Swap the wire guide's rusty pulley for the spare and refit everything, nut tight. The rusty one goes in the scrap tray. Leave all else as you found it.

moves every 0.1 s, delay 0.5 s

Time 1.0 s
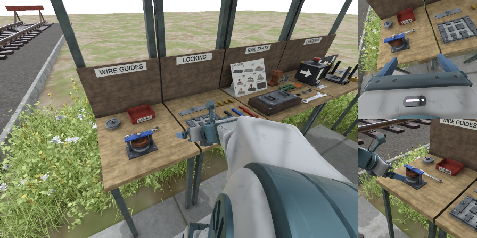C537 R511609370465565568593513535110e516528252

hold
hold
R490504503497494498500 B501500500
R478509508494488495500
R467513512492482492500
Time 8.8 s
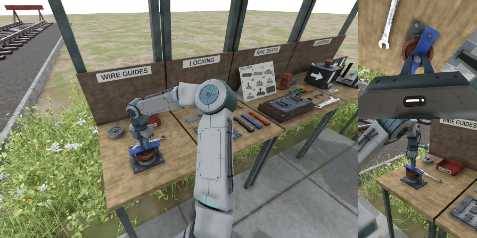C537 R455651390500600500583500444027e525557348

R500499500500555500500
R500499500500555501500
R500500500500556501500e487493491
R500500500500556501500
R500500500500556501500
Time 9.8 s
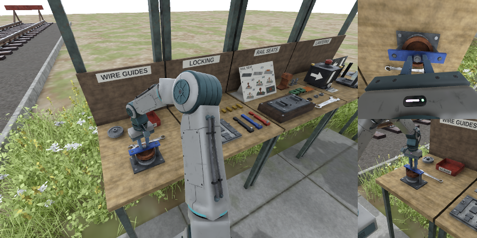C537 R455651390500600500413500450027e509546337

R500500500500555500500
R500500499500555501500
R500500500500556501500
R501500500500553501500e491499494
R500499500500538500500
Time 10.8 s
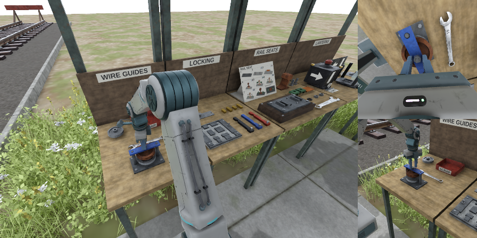C537 R455651390500600500491500600027e495542328

R500500500500476500500
R500500500500455500500
R500500500500445499500
R500501501500443499500e514503509
R500501501500443499500
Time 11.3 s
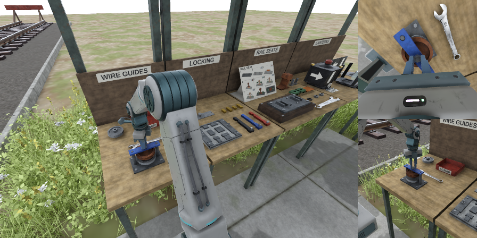C537 R455651390500600500504500600018e494542327

R500501501500443499500
R500501501501443499500
R500501501501443499500e516505510
R500501501500443499500
R500501501500442499500
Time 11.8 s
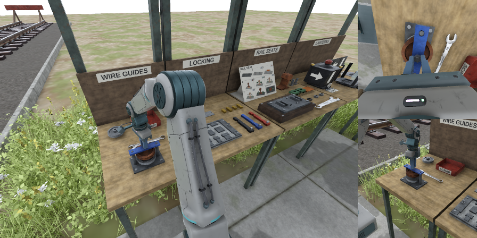C537 R455650390500600500427500569018e498543330

R500501501500442499500
R500501501500443499500
R500501501500443499500e516508512
R500502501501443499500
R500502501501443499500
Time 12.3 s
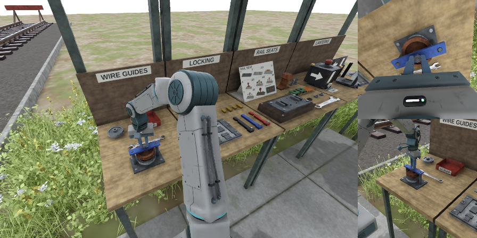C537 R455650389500600500404500472018e506545334

R500502501500443499500e516512513
R500502501500443499500
R500502501500442499500
R500502500500442499500e517515514
R500502500500443499500
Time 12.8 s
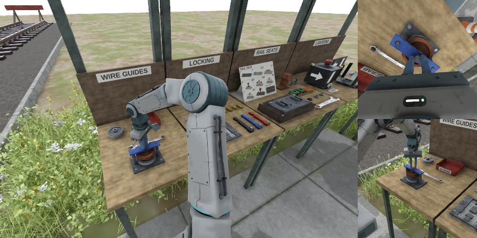C537 R455650390500600500477500403018e514548340

R500502500500443499500
R501502500500446499500
R501502500500460499500e511514510
R501503500500477499510
R501503500500490499509
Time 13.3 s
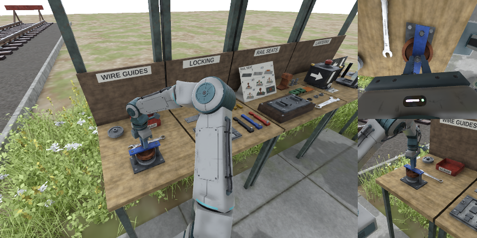C537 R455650390500600500573500431018e523555346

hold
R500500499500500500500
hold
R500500500
hold
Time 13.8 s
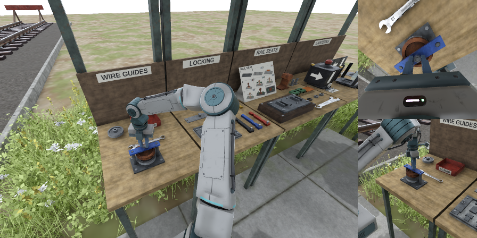C537 R455650390500600500600500495028e529562351

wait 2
R500500500500524500500
R500500500500548501500
R499499499500558501500
R500499500500558501500e486486488
R500499500500558501500
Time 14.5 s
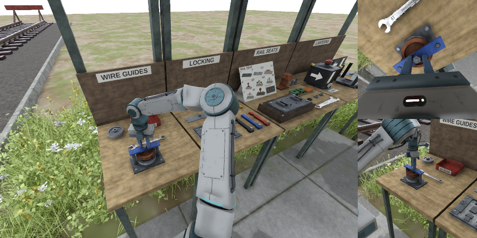C537 R455651390500600500600500496027e529562352

R500500500500558501500
R500499500500558500500
R500499500500558500500
R500499500500559501500e485490490
R500500500500559501500
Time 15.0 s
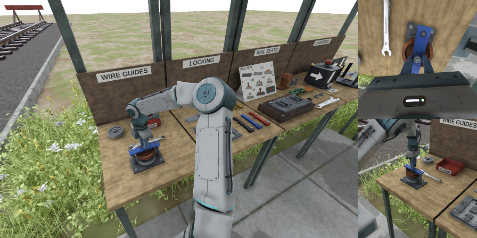C537 R455650390500600500562500421027e523555347

R500500500500558501500
R499500500500558501500
R499499499500558501500
R500499500500558501500e487495491
R500500500500558501500
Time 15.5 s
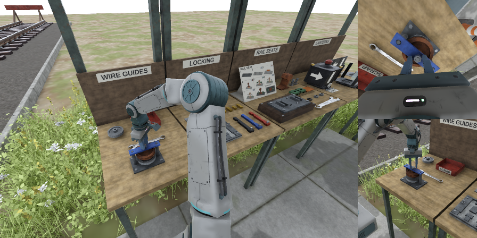C537 R455650390500600500460500408027e514549340

R500500500500558501500
R500500500500558501500
R500500500500559501500
R500500500499559501500
R499499499499558501500e489498494
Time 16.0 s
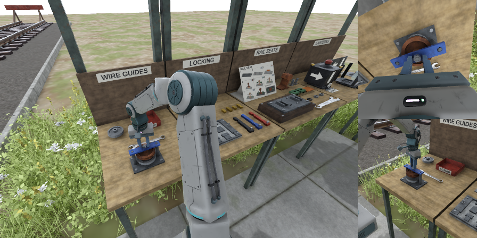C537 R455650390500600500400500491027e506545334

R500499500500558501500
R501500500500558500500
R500500500500558500500
R499500500500555501500
R500500500500540501500
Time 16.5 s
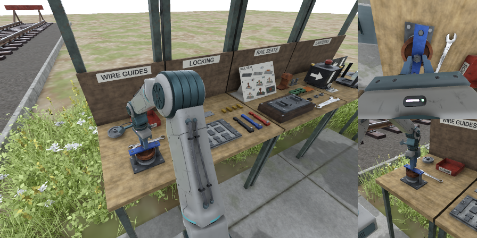C537 R455651390500600500444500583027e498543330

R500500500500523500473
R500500500500510500500
hold
hold
R500500500500495500500
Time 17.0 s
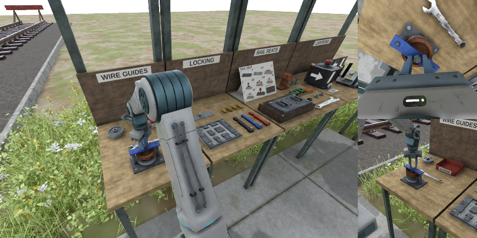C537 R455651390500600500542500591027e491542326

R500500500500476500500
R500500500500455499500e513501507
R500500500500444499500
R500500500500442499500
R500500500500441499500
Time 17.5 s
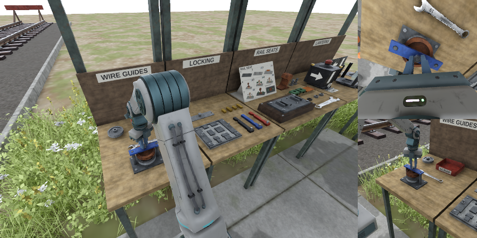C537 R455651390500600500553500585018e490542325

R500500501500441499500
R500500501500442499500e515502509
R500500501501442499500
R500500501500442500500
R500500501500442499500
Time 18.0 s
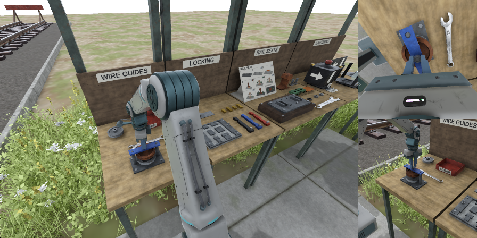C537 R455650390500600500470500595018e495542328

R500500501501441499500
R500501502501441499500e516507511
R499501502500442499500
R499501502500442499500
R499501501501442499500
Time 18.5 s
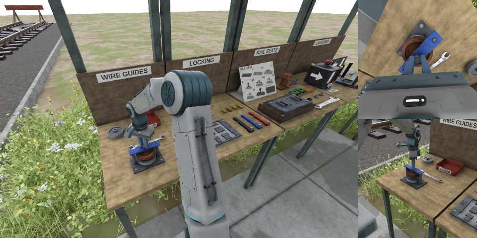C537 R455650389500600499402500520018e502543332

R499501501501441500500e517509512
R499501501500441499500
R499501501500442499500
R499501501500442499500
R499502500500441500500e517515514
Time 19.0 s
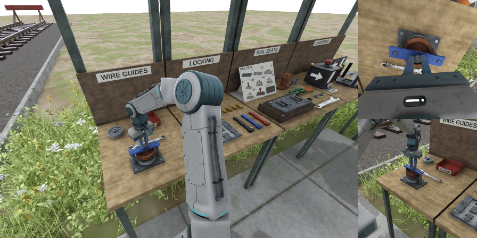C537 R455650390500600499436500423018e510546337

R499502500500441500500
R499502500500442499500
R499502500500442499500e516518515
R499502500500444499500
R499502499499460500500
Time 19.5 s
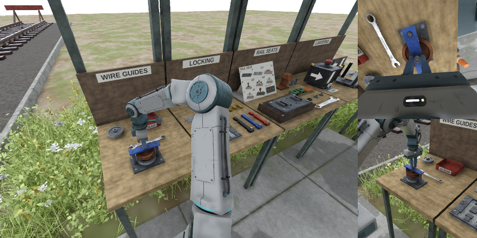C537 R455650390500600500536500407018e518551343

R500502499500477500510
R500502499500490500509
hold
hold
hold
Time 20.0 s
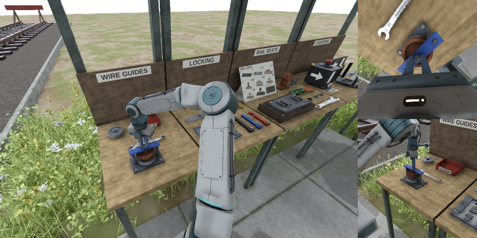C537 R455650390500600500599500483018e527560350

hold
R500500500500524500500
R500500500500548500500
R499499500500558500500e486485489
R500499500500558501500
R500500500500558501500
R500499499500558501500
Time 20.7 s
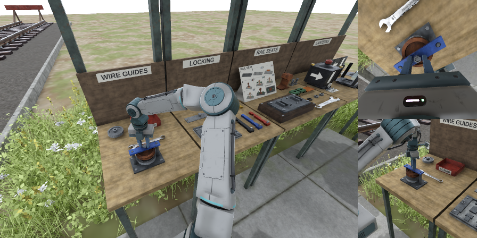C537 R455650390499600500600501496027e529561351

R500499500500558501500
R500499501500558501500e485489489
R500500500500558501500
R500500500500559500500
R500499500500559500500
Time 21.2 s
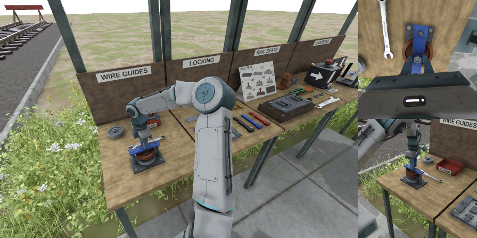C537 R455650390500600500553500415027e521554345

R499499500500558501500
R500500500500558501500e488494491
R501500500500558501500
R500500500500558501500
R499499500500558501500
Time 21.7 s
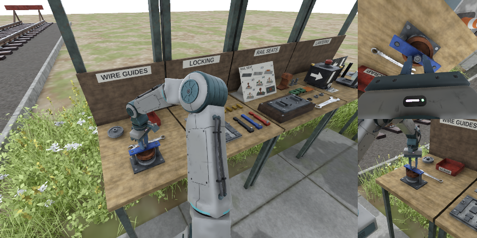C537 R455650390500600500451500413027e512547339

R500499499500558501500
R500499500500558501500
R500499500500558501500e489498493
R500500500500559501500
R501500500499559501500
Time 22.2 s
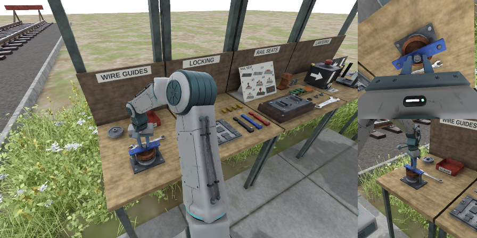C537 R455650390500600500400500501027e504544333

R500500500499558501500
R500500500500558501500
R500500500500555500500
R500499499500540500500
R500500500500523500473
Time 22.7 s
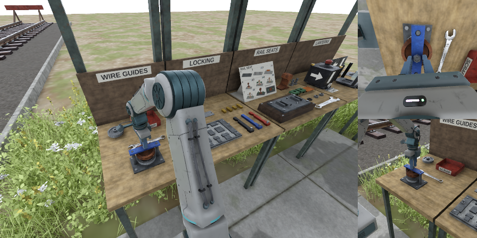C537 R455650390500600500453500588027e497542329

R500500500500509500500
R500500500500502500500
hold
R500500500500496500500
R500500500500476500500e509500505
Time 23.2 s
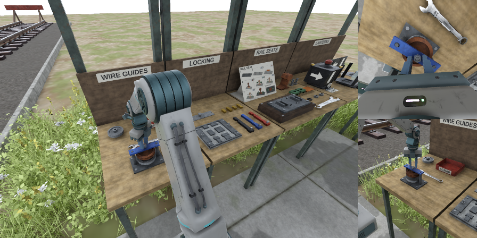C537 R455650390500600500546500589027e491542325

R500500500500453499500
R500500500500442499500
R500500500500440499500
R500501500500440499500
R500501500501440499500e516502509
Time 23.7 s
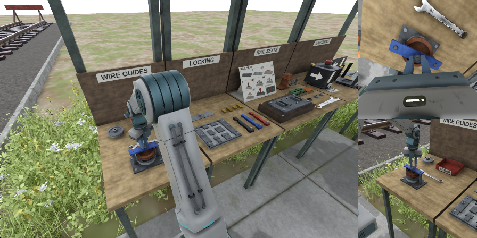C537 R455650390500600500552500586018e490542325

R500501501501440499500
R500501501500440499500
R500501501500440499500
R500501501500440499500
R500501501500439499500
